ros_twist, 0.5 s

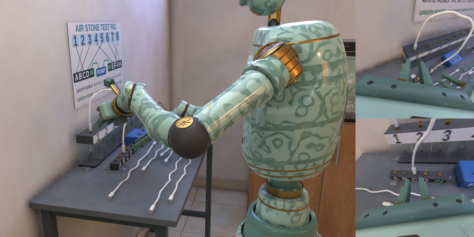R 535 32 866, 80 19 -57, 27 -96 6, 22. L 602 156 985, 69 -47 -55, -59 -81 -4, 22. Base. Camera 125 1140 1304, 22 -94 -28, -97 -23 0

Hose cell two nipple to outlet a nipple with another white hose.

right_twist: {linear: {x: -0.093, y: -0.025, z: 0.048}, angular: {x: -0.35, y: 0.29, z: 0.30}}
right_gripper: {position: 0.025}
left_twist: {linear: {x: -0.173, y: 0.118, z: 0.033}, angular: {x: 0.41, y: 0.21, z: -0.21}}
left_gripper: {position: 0.028}
cmd_vel: {linear: {x: 0.000, y: 0.000}, angular: {z: 0.000}}
